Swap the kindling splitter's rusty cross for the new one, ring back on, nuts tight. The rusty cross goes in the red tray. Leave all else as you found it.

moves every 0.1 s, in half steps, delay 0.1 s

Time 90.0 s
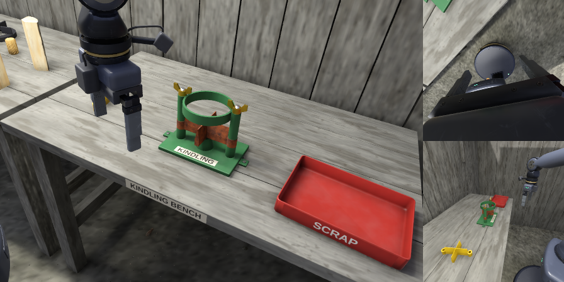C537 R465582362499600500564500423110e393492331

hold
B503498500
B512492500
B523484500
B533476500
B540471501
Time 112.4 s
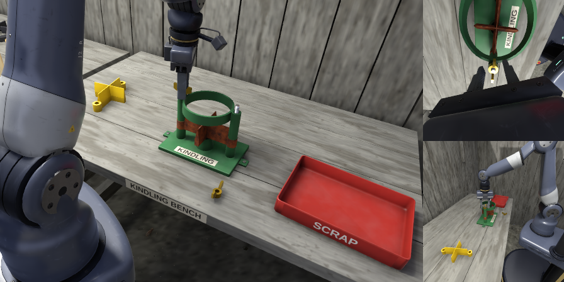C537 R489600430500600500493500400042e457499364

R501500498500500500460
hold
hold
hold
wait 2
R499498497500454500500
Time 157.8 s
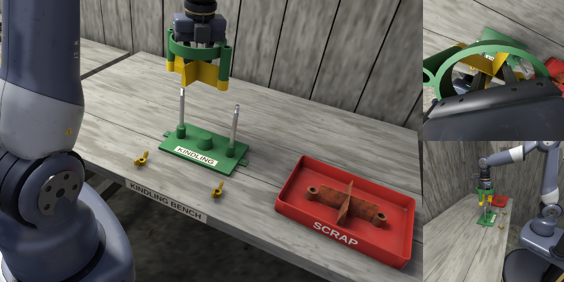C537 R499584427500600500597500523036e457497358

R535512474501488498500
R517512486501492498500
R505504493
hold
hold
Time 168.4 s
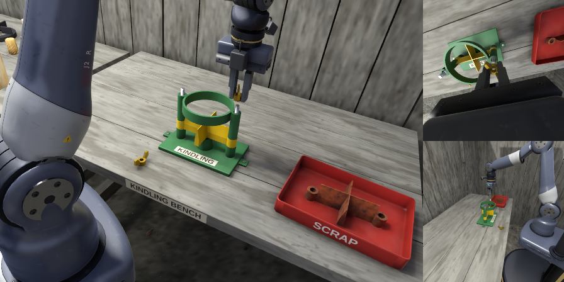C537 R522592414500600500590500457018e467499358

hold
hold
hold
R500506500
R502514501
R502516501
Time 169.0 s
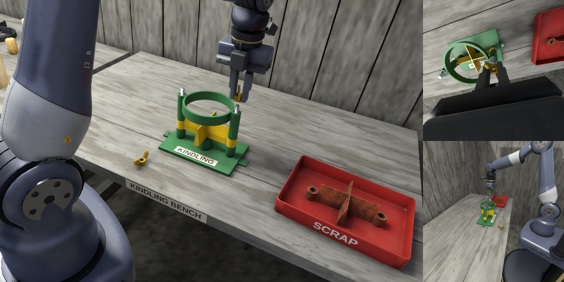C537 R522592414500600500590500457018e467499358

R500514500
R498512499
R499514497
R499514497
R499514497
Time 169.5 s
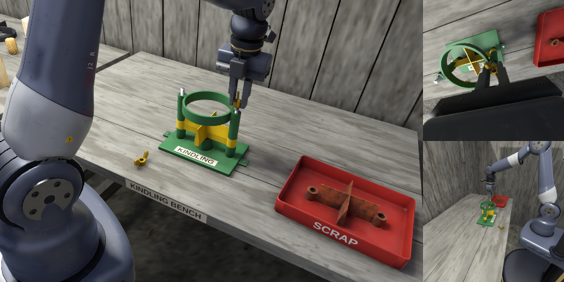C537 R522597414500600500590500457018e469500360

R499512497
R501508498
R499504497
R499504497500508500500
R499504497499546502500
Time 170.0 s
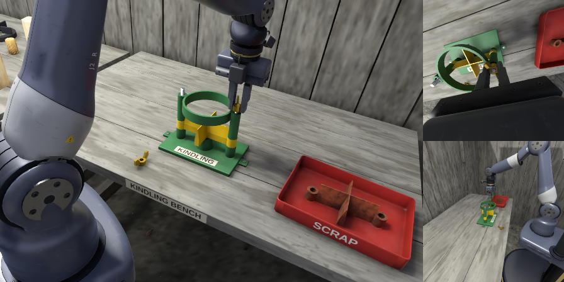C537 R523599414500600500590500457018e469500360

R498504499499586502500
R498504499502606501500
R498504499502608501500
R498504499501610503500
R498504499502604501500
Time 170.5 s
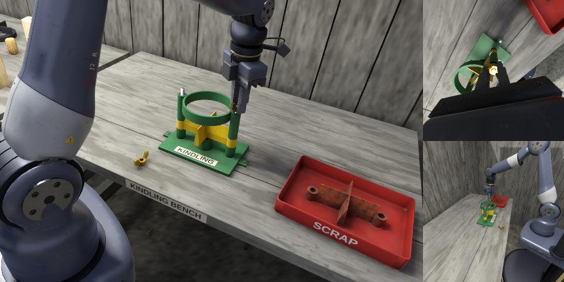C537 R523599414501600500537500407018e470500360

R497504501502564501500
hold
R497502501502504501500
hold
R497504501502502501529
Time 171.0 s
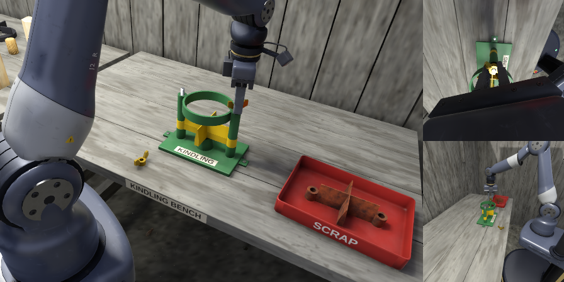C537 R523599414501600500489500401018e470501360

hold
hold
hold
hold
hold
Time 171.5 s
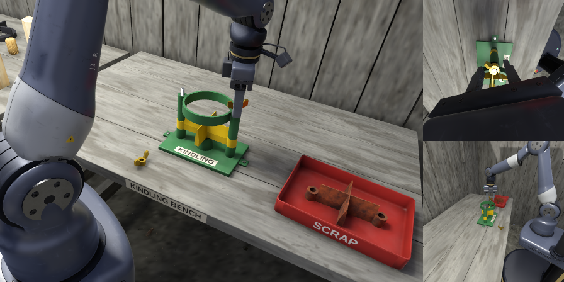C537 R523600414500600500488500401048e470501360

R503498497500498500500
R524494486500490500500
R541492472500484500500
R535490456500480500500
R512490448500480500500
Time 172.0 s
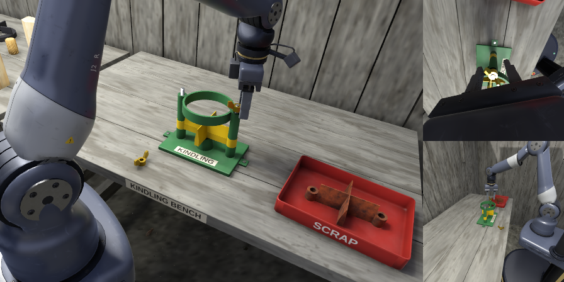C537 R528599410500600500497500400048e472501359

R488492453500480500500
R470496465498480499500
R460500478498480499500
R458500492500480500500
R460500515500480500500
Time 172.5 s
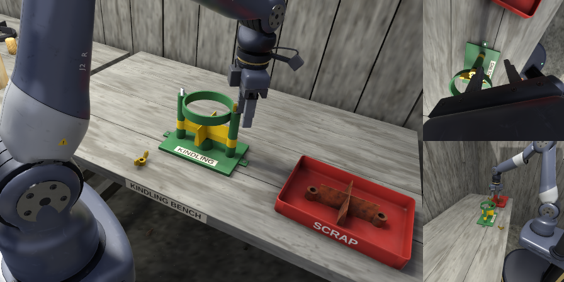C537 R523598401500600500516500401047e465497353

R471498535500480500500
R493500545500480500500
R515500546500480500500
R535500540502478501500
R546498525502480501500
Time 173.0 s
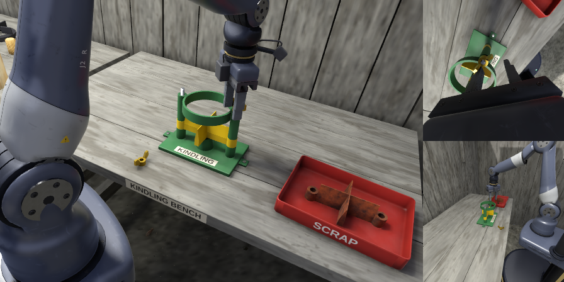C537 R520598410501600500533499406047e467499357

R552498506500480500500
R550500485500480500500
R536500468501482498500
R519500456501482498500
R495498456500480500500
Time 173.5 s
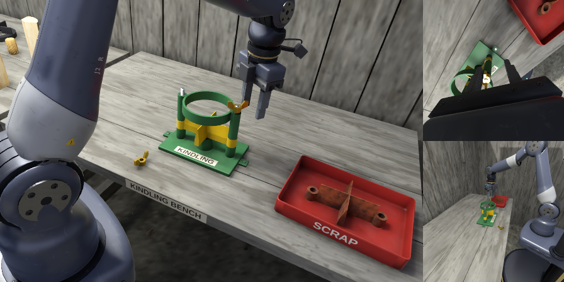C537 R532598410500600500550500414048e474502360

R473500466500480500500
R460498476500480500500
R455498489500480500500
R458500512500480500500
R469500535500480500500
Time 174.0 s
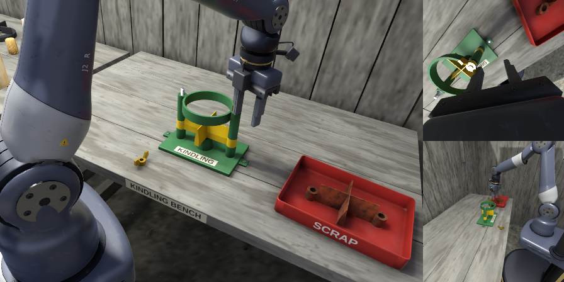C537 R525598402500600500566500425047e468498354

R491500546500480500500
R513498550500478500500
R530498546499480502500
R540500537500480500500
R548500515500480500500
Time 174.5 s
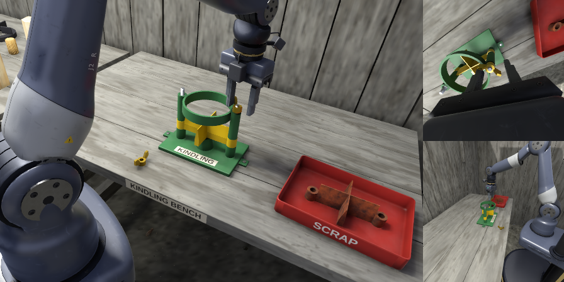C537 R525598414500600500579500439048e471501360

R549500489500480500500
R533498469503482499500
R514498458501482498500
R496498455501480498500
R482500457500478500500
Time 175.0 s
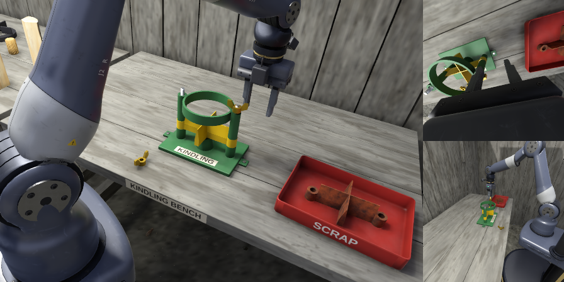C537 R534598411500600500589500455048e476503361

R466500472500480500500
R455500493498480499500
R455498517498480499500
R463498534499480502500
R483498547499480502500
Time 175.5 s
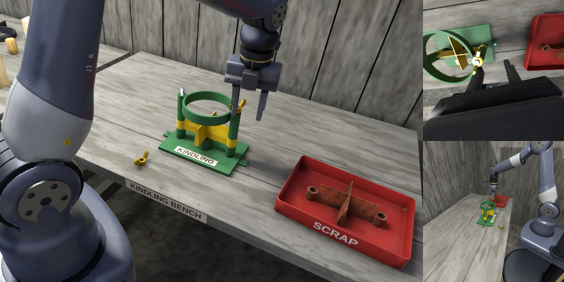C537 R526598407501600500596499473047e470499357

R503500552500480500500
R520500548502480501500
R534500537502480501500
R546500516501480498500
R547498492501480498500
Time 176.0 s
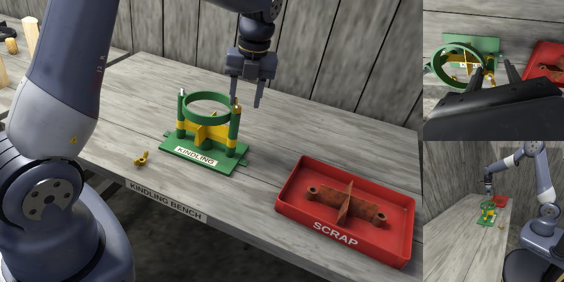C537 R529598420500600499600500494048e475504365

R534498472500480500500
R515500461500480500500
R499500453501480498500
R485498454501480498500
R465498469500480500500
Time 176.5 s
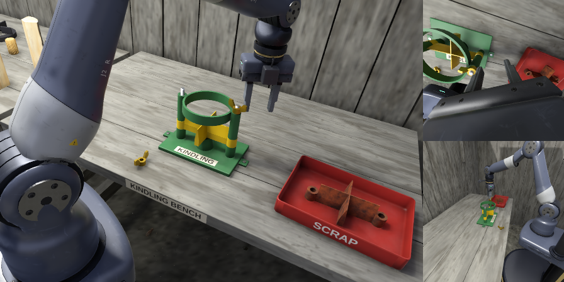C537 R534598411500600500599500513047e475502360

R452500490500480500500
R454500515499480502500
R464498537499480502500
R476498550500480500500
R483500547500482500500
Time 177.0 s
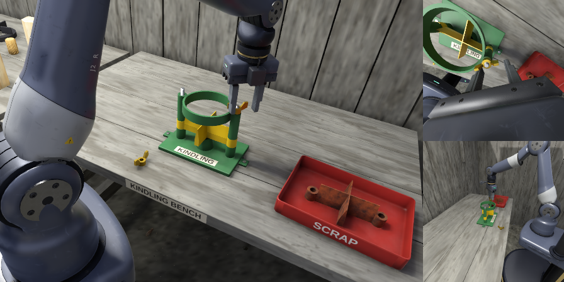C537 R525598413500600500595500530047e471501360

R492504514500488500500
R495510476
R497508468
R498504479
R500502491
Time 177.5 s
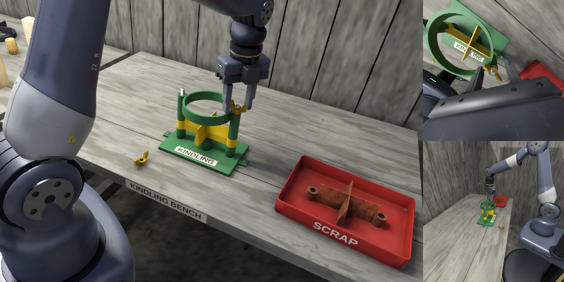C537 R522600415500600500592500539047e470501361

hold
hold
hold
R499498497500500500460
R499498497500500500460
R498498499500500500460
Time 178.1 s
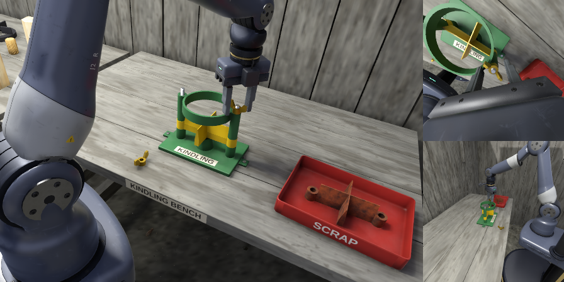C537 R522600414500600500592500539043e470501361

R500500500500500500465
hold
hold
hold
hold
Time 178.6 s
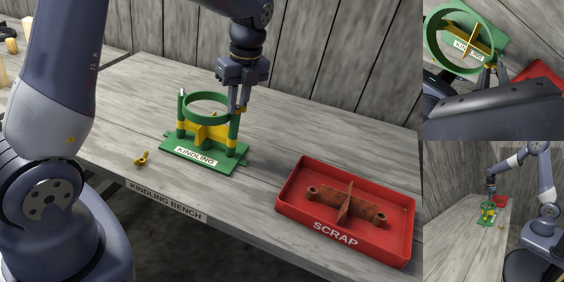C537 R522600414500600500592500539019e470501361

R501500498500522500500
R501500498502562501500
R501500498502590501500
R499500497500598500500
R499498497500598500500
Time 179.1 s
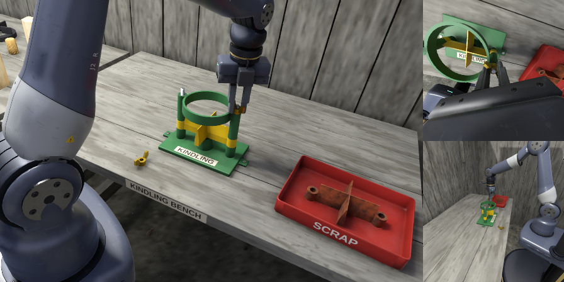C537 R522600414500600500600500499019e470501361

R499498497502598501500
R499498497502598501500
R499498497502600501500
R498498499500600500500
R500498500500602500500
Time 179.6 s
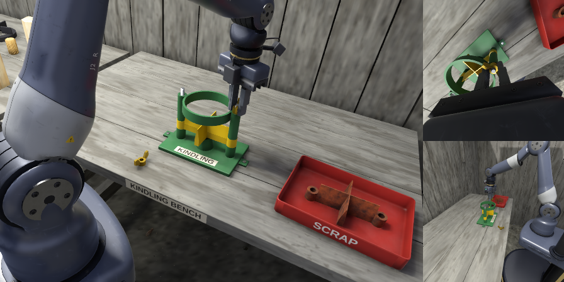C537 R522600414500600500560500420020e470501360

R500498500502602501500
R500498500502604501500
R499498497502588501500
R499498497500550500500
hold
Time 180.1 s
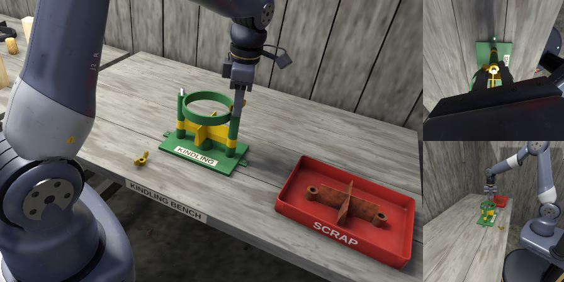C537 R523600414500600500482500402028e470501361

hold
R498498499502516501517
hold
hold
R499500497
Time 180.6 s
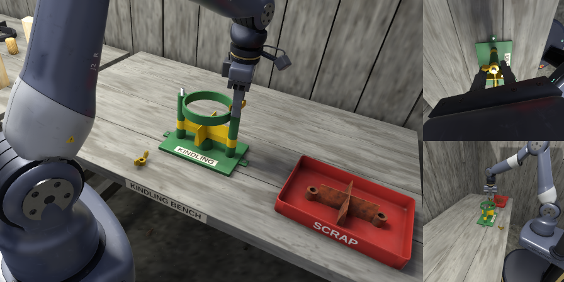C537 R523600414500600500476500403038e470501361

hold
hold
hold
R501480498
R498458499
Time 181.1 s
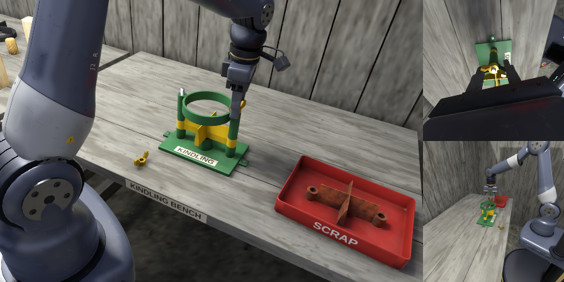C537 R522600414500600500472500404046e470501360

R488442497500494500500
R473438492500486500500
R445458486500478500500
R420484484500472500497
R410510482500466500500
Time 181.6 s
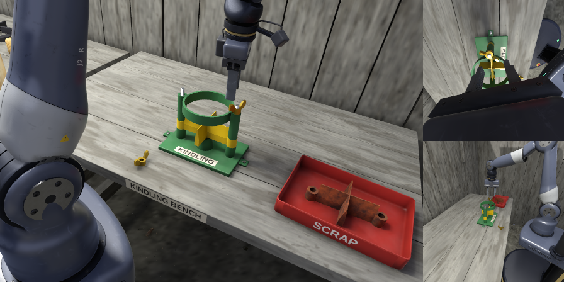C537 R516588412500600500481500402046e462497354

R404528479500460500500
R406540480500458500500
R410548482500458500500
R415556484499458502500
R418560483499458502500
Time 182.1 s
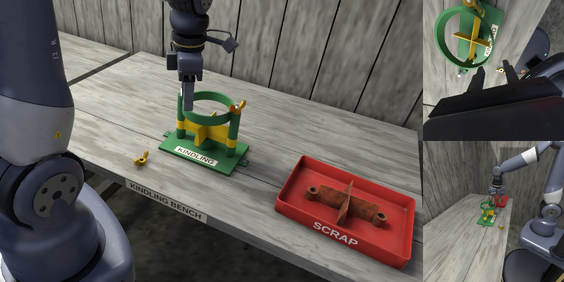C537 R491596408501600500518500402043e451493346

R424566484500460500500
R428572486500462500500
R438578488499466502500
R452576490501472503500
R470564493502480501500
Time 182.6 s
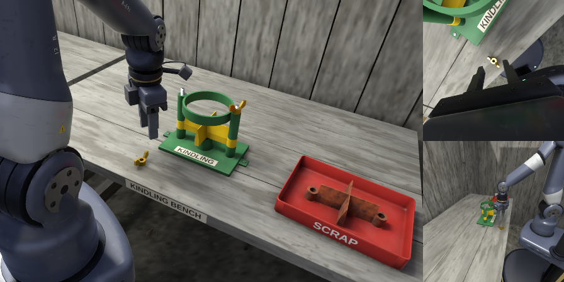C537 R470615404501600500553499415043e449494350

R488542497500488500500
R496520498500494500500
hold
R501500498
hold
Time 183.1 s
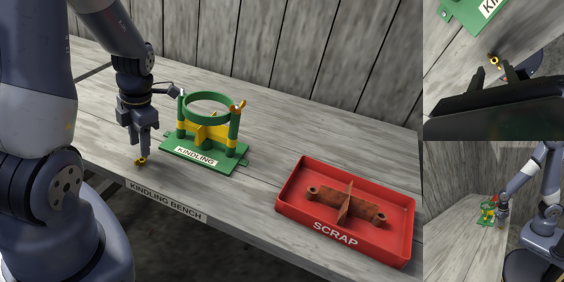C537 R466625403500600500562500422043e451496358

hold
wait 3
R502498501
hold
R503500499
hold
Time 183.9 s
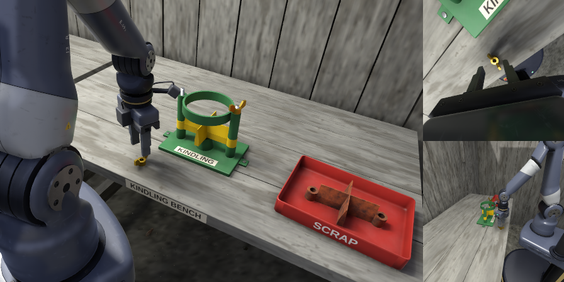C537 R466625403500600500562500421043e451496358

hold
R502514496500498500500
R502532495
R502542496499498502500
R501542498
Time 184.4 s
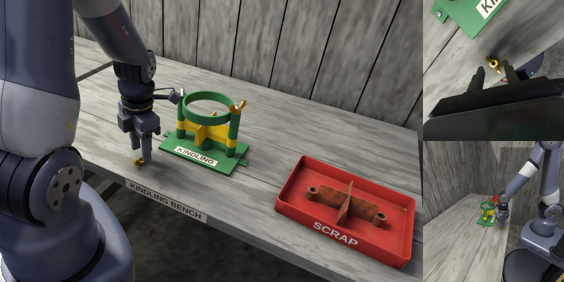C537 R466630403500600500563500422043e452497362

R501534498
R501522498
hold
hold
hold
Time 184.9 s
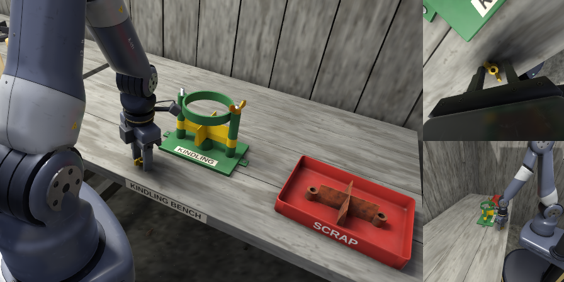C537 R467637403500600500563500422043e455500369

R501500498500500500460
R500500500500500500460
R500500500500500500462
hold
hold
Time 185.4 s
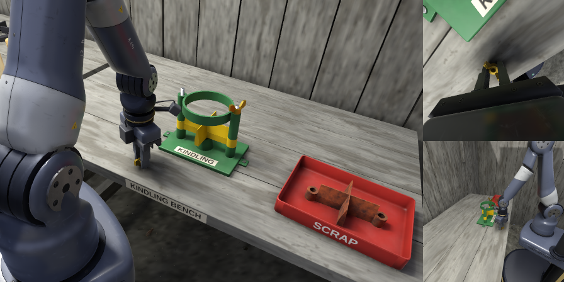C537 R467637403500600500563500422019e455501370

hold
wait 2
R501480498
R502456501502496501500
R507430505500490500500
R512412512500486500500
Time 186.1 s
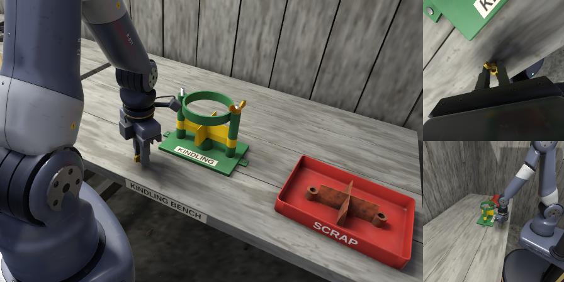C537 R467632403500600500564500423018e454498365

R519408521500480500500
R528406534500476500500
R536410542500476500500
R540418548500476500500
R547424556498474499500
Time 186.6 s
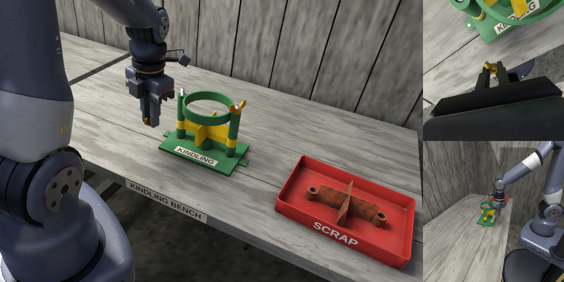C537 R473608410499600500577501436018e449494350

R552434560499476497500
R551446562501480498500
R549458561502482501500
R537482545500488500500
R522504525500494500500
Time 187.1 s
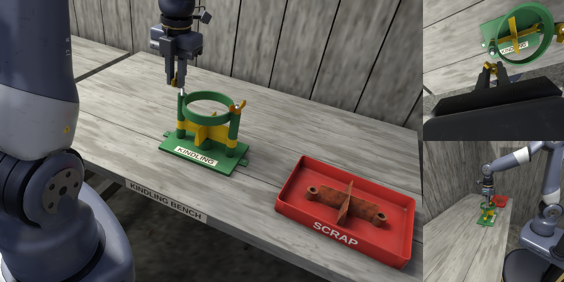C537 R486591427500600500589500454018e454496357

R510506511
hold
hold
hold
hold
R501500498
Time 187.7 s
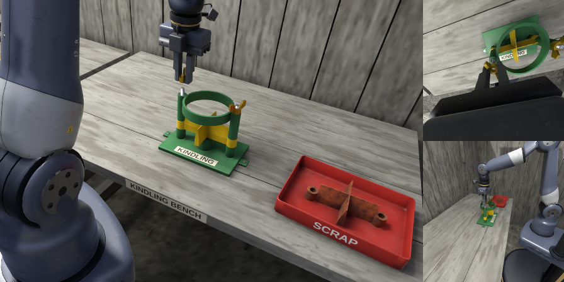C537 R489592431500600500590500457018e456497361

hold
R499500497
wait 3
R499508497
R499516497
R499516497
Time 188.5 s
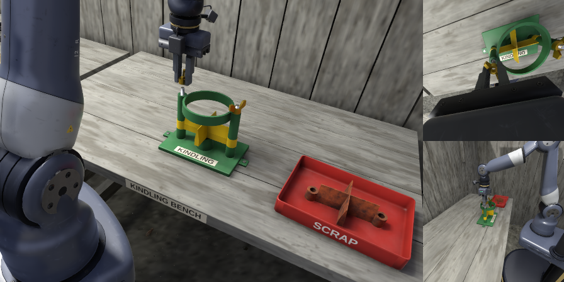C537 R489593431500600500590500457018e456497361

R499512497
R501512498
R501514498
R501516498
R501514498
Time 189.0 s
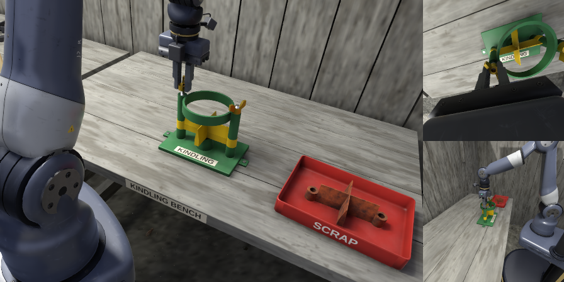C537 R489597431500600500590500457018e457498363

R499512497
R499508497
R499506497
R499506497501506498500
R499506497500546500500
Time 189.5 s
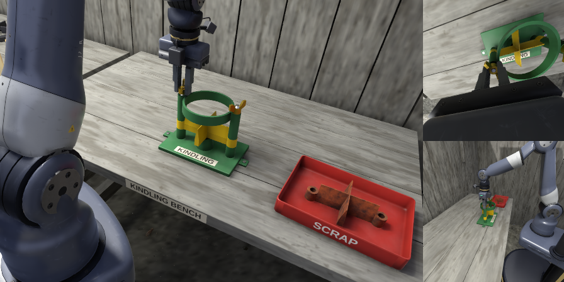C537 R489599431500600500590500456018e457498364

R499506497500588500500
R498506499500604500500
R498506499501608503500
R498506499502610501500
R498506499502602501500
